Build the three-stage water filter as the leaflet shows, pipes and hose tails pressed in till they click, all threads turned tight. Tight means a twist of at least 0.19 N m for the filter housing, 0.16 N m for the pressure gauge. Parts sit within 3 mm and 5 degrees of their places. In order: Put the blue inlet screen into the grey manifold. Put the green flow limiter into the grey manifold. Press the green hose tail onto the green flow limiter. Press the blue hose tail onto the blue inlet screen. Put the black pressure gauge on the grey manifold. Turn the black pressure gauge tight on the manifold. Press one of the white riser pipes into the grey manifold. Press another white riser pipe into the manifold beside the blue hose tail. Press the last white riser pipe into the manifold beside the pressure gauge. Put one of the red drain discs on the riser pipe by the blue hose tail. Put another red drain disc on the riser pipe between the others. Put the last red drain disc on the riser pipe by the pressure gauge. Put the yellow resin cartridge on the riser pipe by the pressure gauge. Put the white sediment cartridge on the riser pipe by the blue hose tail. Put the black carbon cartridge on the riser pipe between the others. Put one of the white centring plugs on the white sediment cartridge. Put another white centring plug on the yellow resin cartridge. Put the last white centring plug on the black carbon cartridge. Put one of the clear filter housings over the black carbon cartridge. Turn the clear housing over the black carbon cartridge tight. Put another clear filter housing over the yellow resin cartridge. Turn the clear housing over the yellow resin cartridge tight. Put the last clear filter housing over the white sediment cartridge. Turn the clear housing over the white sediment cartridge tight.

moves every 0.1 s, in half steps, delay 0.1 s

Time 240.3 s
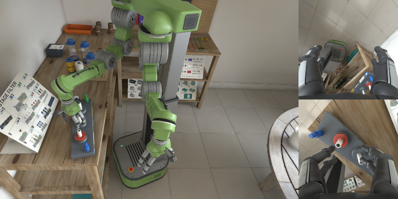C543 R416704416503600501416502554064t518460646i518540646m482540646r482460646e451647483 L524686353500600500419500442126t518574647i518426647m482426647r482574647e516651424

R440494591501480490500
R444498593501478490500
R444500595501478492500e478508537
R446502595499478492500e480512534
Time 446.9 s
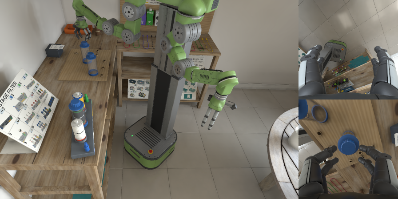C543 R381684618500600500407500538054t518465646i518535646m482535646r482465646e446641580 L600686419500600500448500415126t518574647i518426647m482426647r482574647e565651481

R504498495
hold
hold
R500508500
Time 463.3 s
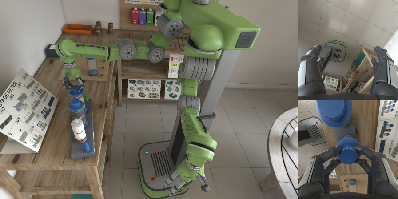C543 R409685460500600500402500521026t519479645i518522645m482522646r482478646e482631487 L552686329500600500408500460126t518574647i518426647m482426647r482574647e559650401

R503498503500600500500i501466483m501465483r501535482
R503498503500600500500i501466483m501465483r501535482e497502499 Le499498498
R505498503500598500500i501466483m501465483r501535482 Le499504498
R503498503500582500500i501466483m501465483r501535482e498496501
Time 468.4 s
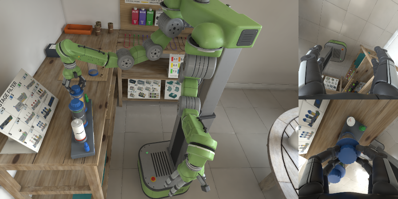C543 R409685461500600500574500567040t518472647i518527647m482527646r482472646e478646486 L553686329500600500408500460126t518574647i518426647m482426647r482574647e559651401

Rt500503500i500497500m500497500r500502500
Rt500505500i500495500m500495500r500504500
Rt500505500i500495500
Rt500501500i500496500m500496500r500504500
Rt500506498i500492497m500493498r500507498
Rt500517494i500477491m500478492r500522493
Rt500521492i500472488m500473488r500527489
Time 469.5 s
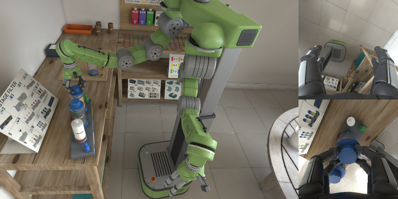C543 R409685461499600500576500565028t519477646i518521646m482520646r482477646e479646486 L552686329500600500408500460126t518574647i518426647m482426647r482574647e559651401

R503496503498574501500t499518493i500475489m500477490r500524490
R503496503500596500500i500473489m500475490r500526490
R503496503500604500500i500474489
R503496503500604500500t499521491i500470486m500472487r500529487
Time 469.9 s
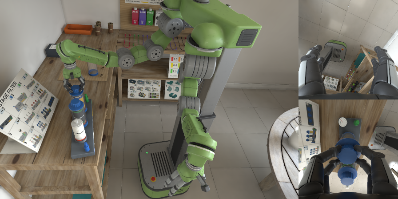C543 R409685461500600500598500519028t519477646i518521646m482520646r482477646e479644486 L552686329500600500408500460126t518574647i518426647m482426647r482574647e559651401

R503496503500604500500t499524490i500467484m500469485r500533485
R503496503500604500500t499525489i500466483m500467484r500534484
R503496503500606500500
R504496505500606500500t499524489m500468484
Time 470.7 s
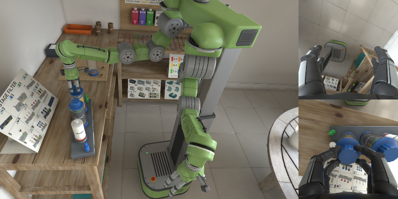C543 R409685460500600500508500400027t519478646i518521646m482521646r482478646e481635486 L552686329500600500408500460126t518574647i518426647m482426647r482574647e559651401

R506496504500606500500
R506496504500606500500
R506496504500604500500e497492499
R506496504500604500500e496504499
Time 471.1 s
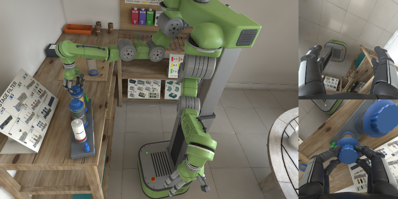C543 R409685460500600500434500425027t519478646i518521646m482521646r482478645e482631487 L552686329500600500408500460126t518574647i518426647m482426647r482574647e559651401

R506496504500604500500
R505496503500604500500e496494499
R505496503499606498500e496498499
R505496503499606498500e496500499
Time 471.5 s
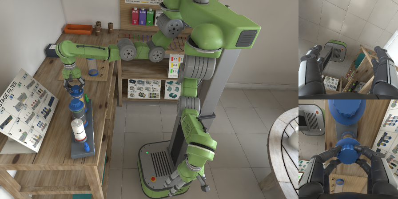C543 R409686461500600500400500495027t519478646i518521646m482521646r482478645e482631487 L552686329500600500408500460126t518574647i518426647m482426647r482574647e559651401

R505496503500604500500
R505496503500604500500e497498499
R505496503500604500500e496502499
R505496503500600500500e496504499
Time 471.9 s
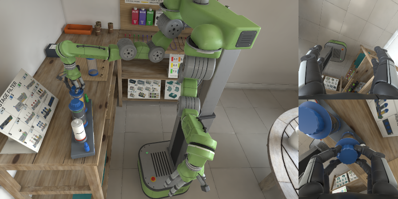C543 R409686461500600500426500568027t519478646i518521646m482521646r482478645e482631487 L552686329500600500408500460126t518574647i518426647m482426647r482574647e559651401

R505496503500584500500
R505496503498564501500
R505496503498534501500
hold
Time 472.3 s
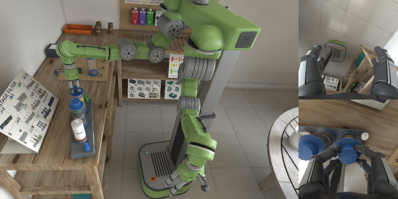C543 R409686461500600500471500596027t519478646i518521646m482520646r482478645e482631487 L552686329500600500408500460126t518574647i518426647m482426647r482574647e559651401

R504496501499500498500
hold
R505496503500500500500
hold
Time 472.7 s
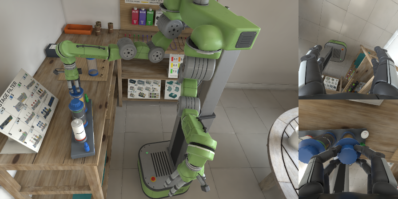C543 R409686461500600500477500597027t519478646i518521646m482520646r482478645e482630487 L552686329500600500408500460126t518574647i518426647m482426647r482574647e559651401

hold
Rt499518493i501473489m501474489r501526489
Rt500506498i500490497m500491497r500509497
Rt500499500i500501500m500501500r500499500
Rt500499500i500501500m500501500
Rt500499500i500501500m500502500r500499500
Rt500499500i500501500m500502500r500499500
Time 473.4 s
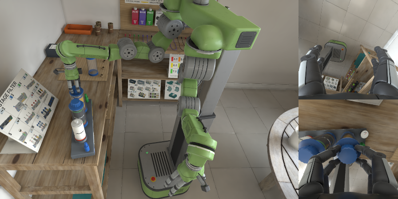C543 R409686461500600500477500597034t519475646i518525646m482523646r482475646e482630487 L553686329500600500408500460126t518574647i518426647m482426647r482574647e559651401

Rt499498500i500502500m500503500r500498500
R503498501t499498500r500498500
Rm500501500
Rr500500499
R503498501500496500500t500498500i500503500m500503500r500499500
R503498501500476500500m500504500r500498500
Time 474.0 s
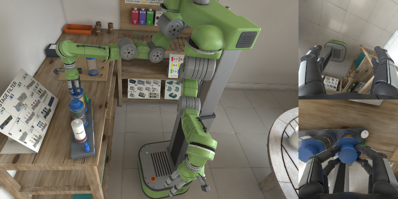C543 R409685461500600500476500597038t518473646i518526646m482525646r482473645e482630487 L553686329500600500408500460126t518574647i518426647m482426647r482574647e559651401

R503500501498450501500t500498500i500503500r500497501
R503500503498424501500
R503498503500406500500
R501498502500396500500
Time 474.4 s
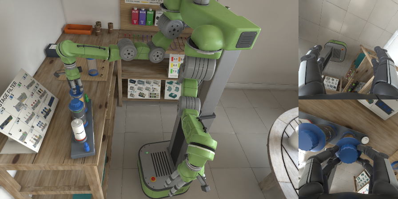C543 R409686461500600499437501577043t518471646i518529646m482529646r482471646e482632487 L553686329500600500408500460126t518574647i518426647m482426647r482574647e559651401

R501498502500394500500m500501500
R503500501500396500500
R503500503500396500500
R503498503500396500500
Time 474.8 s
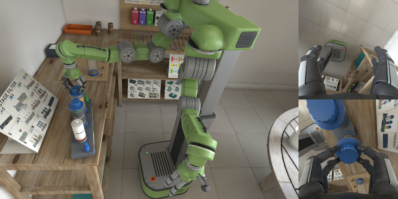C543 R409686461500600500400500509043t518470646i518529646m482530646r482470646e481635487 L553686329500600500408500460126t518574647i518426647m482426647r482574647e559651401

R503498501500396500500
R503500501500394500500
R501498502499394498500
R501498504500396500500
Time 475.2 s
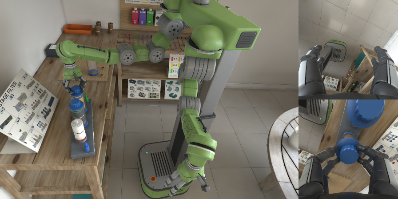C543 R409686461500600500424500435043t518470646i518529646m482530646r482470646e481638486 L553686329500600500408500460126t518574647i518426647m482426647r482574647e559651401

R501498504500396500500
R503500501500396500500
R503498501500396500500
R503498503500396500500
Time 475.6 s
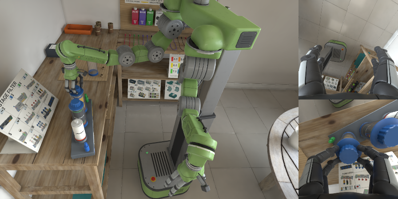C543 R409686461500600501503501400043t518470646i518529646m482530646r482470646e480642486 L553686329500600500408500460126t518574647i518426647m482426647r482574647e559651401

R503498501500396500500
R503498501500396500500
R503498501500394500500
R501498504500396500500
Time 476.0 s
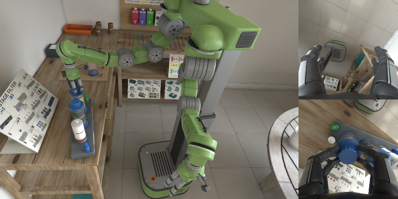C543 R409685461500600501567501425043t518470646i518530646m482530646r482470646e479644486 L553686329500600500408500460126t518574647i518426647m482426647r482574647e559651401

R503500503500396500500
R503500503500394500500
R503498501500396500500e498498501
R501498502500396500500
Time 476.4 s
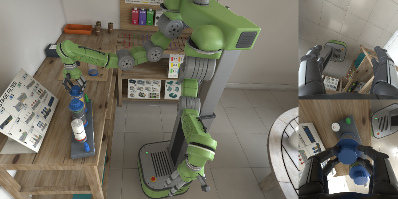C543 R409685461500600500600500505043t518470646i518530646m482530646r482470646e479646486 L553686329500600500408500460126t518574647i518426647m482426647r482574647e559651401

R503498501500398500500t500502500i500498500m500498500r500502500e496500501
R503500503500416500500t500505499i500492499m500493499r500507499
R503498503498438501500t500501500i500499500m500499500r500501500
R503498501498466501500t500506499i500492498m500492499r500508498
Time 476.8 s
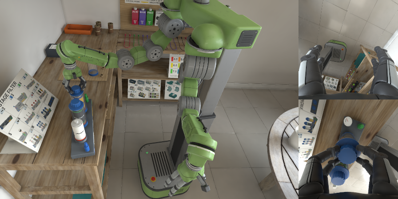C543 R409685461500600500577500564036t518473646i518525646m482526646r482473646e479647486 L553686329500600500408500460126t518574647i518426647m482426647r482574647e559651401

R503498501500488500500t500498501i500503501m500502501r500499501
Rr500498501
Rt500498501i500502501m500499501r500498501
Rm500496500
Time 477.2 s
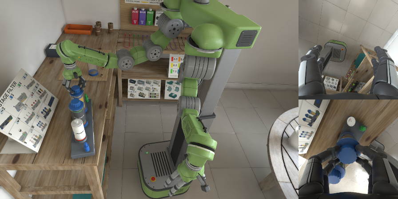C543 R409685461500600500574500568039t519472647i518527647m482527647r482473647e479647486 L553686329500600500408500460126t518574647i518426647m482426647r482574647e559651401

Rt500501500m500495500
Rt500506498i500492498m500493498r500508498
Rt500517494i500477492m500480492r500524492
Rt500525490i500466485m500468485r500534485
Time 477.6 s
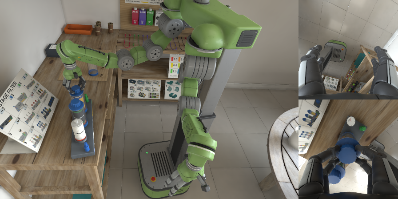C543 R409686461500600500574500568034t519474646i518523646m482522646r482475646e479647486 L553686329500600500408500460126t518574647i518426647m482426647r482574647e559651401

R501498504500504500500t500523491i500470486m500470486r500531486
R503496503500524500500t499519493i500474489m500474489r500526489
R503496503500550500500t499517494i500476490m500476490r500524490
R501496504500576500500t499520493i500473488m500473488r500528488
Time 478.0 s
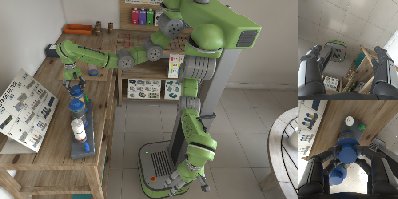C543 R409686460500600500585500553029t519476645i518521645m482520645r482478645e479646486 L553686329500600500408500460126t518574647i518426647m482426647r482574647e559651401

R503498503501596502500t499522491i500469486m500469485r500531486
R503498503501604502500t499525489i500466483m500466482r500534483
R501496504500604500500
R502496506500604500500m500467483
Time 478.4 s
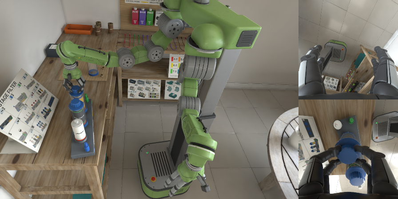C543 R409686460499600500599501490028t519477645i518521645m482520645r482478645e480644486 L553686329500600500408500460126t518574647i518426647m482426647r482574647e559651401

R502496506500606500500t499525490
R504496505500606500500
R504496505500604500500
R504496505500604500500
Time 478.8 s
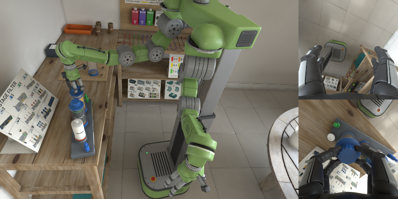C543 R409686460500600500554500416028t519477645i518521645m482520645r482478645e480639486 L552686329500600500408500460126t518574647i518426647m482426647r482574647e559651401

R504496507500604500500
R506496506500604500500
R506496504500606500500e500486500
R506498504500606500500
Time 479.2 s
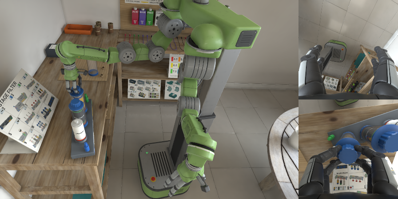C543 R409686460500600500488500401028t519477645i518521645m482520645r482478645e481636487 L552686329500600500408500460126t518574647i518426647m482426647r482574647e559651401

R506496504500604500500
R506496504500604500500
R506498504500604500500e498488501
R508496504500604500500e497496499
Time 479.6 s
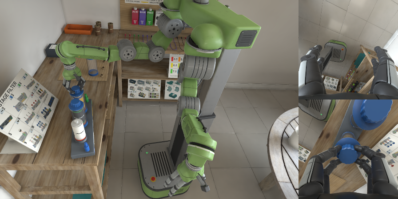C543 R409686461500600500415500447028t519477645i518521645m482520645r482479645e482632487 L552686329500600500408500460126t518574647i518426647m482426647r482574647e559651401

R508496504500606500500e496498499
R505498503500604500500e496498499
R507496502500604500500e496500499
R507496502500604500500
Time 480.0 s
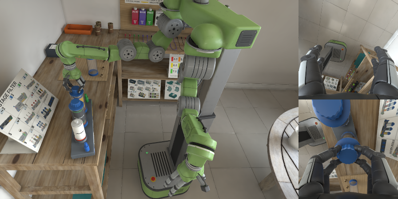C543 R409686461500600500401500514028t519477645i518521645m482520645r482479645e482632487 L552686329500600500408500460126t518574647i518426647m482426647r482574647e559651401

R505498503500604500500e496498499
R505496503500606500500e496502499
R505496503500602500500e496502499
R504496501500584500500
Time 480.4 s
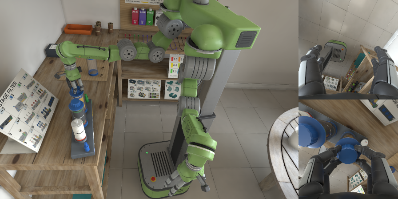C543 R409687461500600500441500581028t519477646i518521645m482520645r482479645e482632487 L553686329500600500408500460126t518574647i518426647m482426647r482574647e559651401

R504496501500562500500
R504496501498536501500
hold
hold
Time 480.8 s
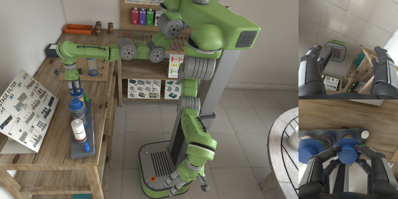C543 R409687461500600499477501597028t519477646i518521645m482520645r482479645e482631487 L552686329500600500408500460126t518574647i518426647m482426647r482574647e559651401

Rt499518493i501473488m501473488r501526489
Rt500506498i500490497m500490497r500509497
Rt500499500i500501500m500501500r500499500
Rt500499500i500501500m500501500r500499500
R503498501t500499500i500501500m500501500r500499500
Rt500498500i500501500m500501500r500498500
Ri500501500m500501500
Ri500501500m500501500
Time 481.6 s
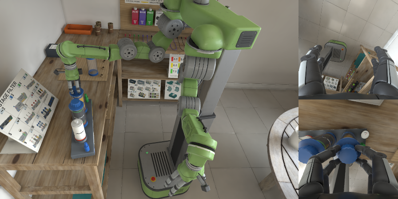C543 R409686461500600499476501597036t519473646i518525646m482523646r482475646e482630487 L553686329500600500408500460126t518574647i518426647m482426647r482574647e559651401

R503498501500496500500t500498500i500502500m500502500r500498500
R503498503500476500500t500499500m500503500
R503498503500450500500i500502500
R503500501500424500500r500499500
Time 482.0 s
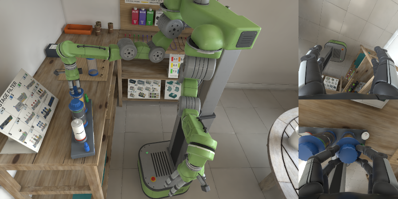C543 R409686461500600499458501591039t519472646i518527646m482526646r482473646e482631487 L553686329500600500408500460126t518574647i518426647m482426647r482574647e559651401

R503500501500406500500t499499500i500502500m500503500r500498500
R501498502500398500500
R501498502500396500500r500498500
R503498503500396500500i500501501m500502501
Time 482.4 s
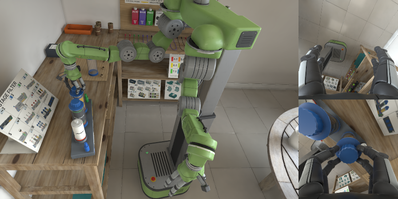C543 R409686461500600500407500538042t519471646i518529646m482529646r482472646e481634487 L553686329500600500408500460126t518574647i518426647m482426647r482574647e559651401

R503500503500396500500t500499501r500499501
R503500503500394500500
R503498501500394500500
R503500501500396500500
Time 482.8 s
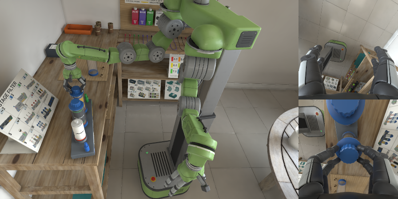C543 R409686461500600500408500460044t518470647i518529647m482530647r482470647e481637486 L553686329500600500408500460126t518574647i518426647m482426647r482574647e559651401

R501500502500396500500
R501498502499396498500i500501500
R503498501499396498500
R503498503500396500500
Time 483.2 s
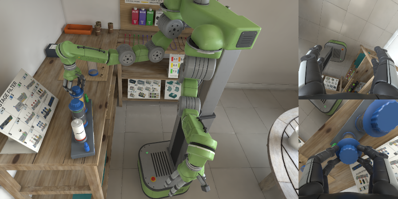C543 R409686461501600500464501407044t518470647i518530647m482530647r482470647e480640486 L553686329500600500408500460126t518574647i518426647m482426647r482574647e559651401

R503498503500396500500
R503498501500394500500
R503498501500394500500
R503500501498396501500
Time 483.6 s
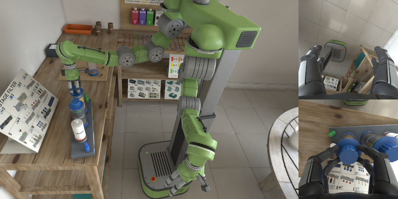C543 R409686461500600501533501406044t518470647i518530647m482530647r482470647e480642486 L553686329500600500408500460126t518574647i518426647m482426647r482574647e559651401

R501498502498396501500
R501498504500396500500
R503498503500396500500
R503500503500396500500
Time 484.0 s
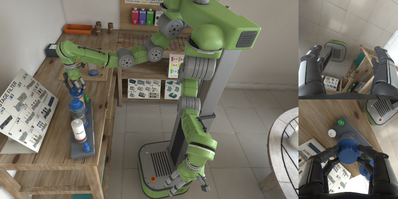C543 R409686461500600500594500466044t518470647i518530647m482530647r482470647e479646486 L553686329500600500408500460126t518574647i518426647m482426647r482574647e559651401

R503498503500396500500
R503498501500394500500
R503498501498398501500t500501500i500499500m500499500r500501500e498502501
R503498501498416501500t500505499i500493499m500493499r500507499
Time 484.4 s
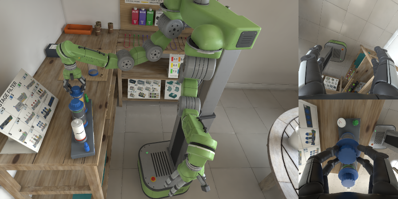C543 R409686461500600500594500534044t518470647i518530647m482530647r482470647e479648486 L553686329500600500408500460126t518574647i518426647m482426647r482574647e559651401

R501498504501438502500t500502500i500498500m500498500r500501500
R503500503501466502500
R503498501500488500500t500499500
Ri500501500m500501500
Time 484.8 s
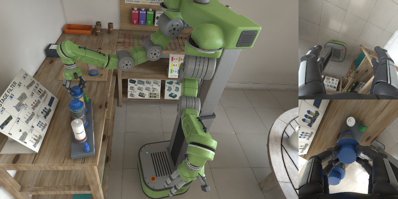C543 R409686461500600500573500568039t518472647i518528647m482527647r482472647e479648486 L553686329500600500408500460126t518574647i518426647m482426647r482574647e559651401

Rt500503500i500497500m500497500r500503500
Rt500505500i500495500m500495500r500505500
Rt500505500i500495500m500495500r500505500
Rt500502499i500498499m500498499r500502499
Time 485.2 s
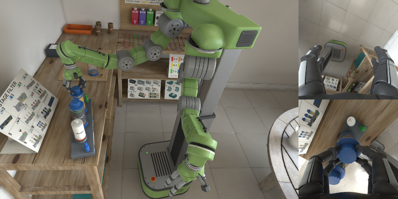C543 R409686461500600500574500568034t518474647i518525647m482524647r482475647e478648486 L553686329500600500408500460126t518574647i518426647m482426647r482574647e559651401

Rt500510497i500487496m500487496r500513496
Rt500518493i500475490m500476490r500525490
R503498503500504500500t500520492i500474489m500474489r500527489
R503498503500524500500t500519493m500476490
R503498503500548500500t500521492i500472488m500473488r500529487
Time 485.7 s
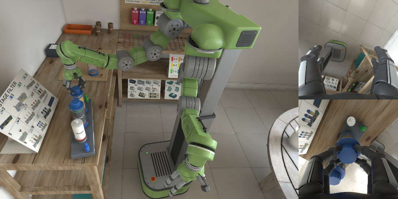C543 R409686461500600500574500567029t519477646i518522646m482521646r482477646e479648486 L552686329500600500408500460126t518574647i518426647m482426647r482574647e559651401

R503498503500574500500t499519493i500474489m500475489r500527489
R503498503500594500500
R504498505500604500500t499522491i500471486m500471487r500530486
R504498505500604500500t500525489i500467484m500468484r500534484
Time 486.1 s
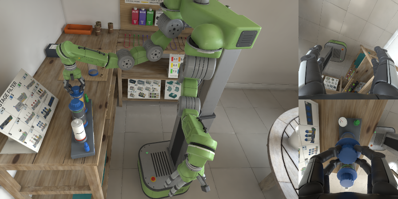C543 R409687460500600500599500511029t519477646i518521646m482521645r482478646e479645486 L553686329500600500408500460126t518574647i518426647m482426647r482574647e559651401

R504498505500602500500t500526489i500466483m500467483r500535483
R504498505500604500500
R504496505500604500500
R504496505500604500500
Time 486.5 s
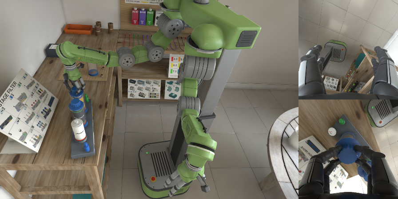C543 R409687460500600500584500446028t519477646i518521645m482520645r482478646e480643486 L552686329500600500408500460126t518574647i518426647m482426647r482574647e559651401

R504498505500604500500
R506496506500604500500
R506496506500604500500e500486500
R506498504500602500500e498488501
